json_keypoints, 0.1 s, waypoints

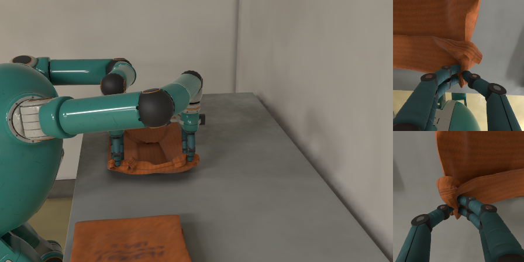R 508 -215 103, -1 1 -100, 26 97 0, 1, tips 0 -14 145, 12 4 146, -12 5 146. L 294 -161 104, 0 0 -100, -26 -97 0, 2, tips 0 15 145, 12 -4 147, -12 -4 146. Base. Camera -40 -1520 763, 37 85 -38, 92 -40 1
{"right": {"points": [509.3, -216.0, 223.3, 505.5, -225.5, 103.3, 511.0, -204.9, 103.4], "thumb": [0.0, -14.2, 144.9], "index": [11.5, 3.9, 146.3], "middle": [-11.5, 4.7, 146.4]}, "left": {"points": [293.9, -161.5, 223.7, 291.5, -171.8, 103.7, 297.1, -150.9, 103.7], "thumb": [0.0, 14.8, 144.7], "index": [11.5, -3.8, 146.9], "middle": [-11.5, -4.1, 146.2]}, "base": [0.0, 0.0, 0.000]}

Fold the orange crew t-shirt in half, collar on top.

{"right": {"points": [509.3, -214.8, 245.3, 506.2, -221.7, 125.1, 511.4, -202.4, 125.6], "thumb": [0.0, 16.2, 127.3], "index": [11.5, -19.5, 132.8], "middle": [-11.5, -19.1, 132.8]}, "left": {"points": [294.3, -159.3, 245.7, 292.7, -167.0, 125.5, 297.9, -147.7, 125.9], "thumb": [0.0, -14.2, 128.3], "index": [11.5, 21.7, 132.0], "middle": [-11.5, 18.9, 132.9]}, "base": [0.1, 0.0, 0.000]}
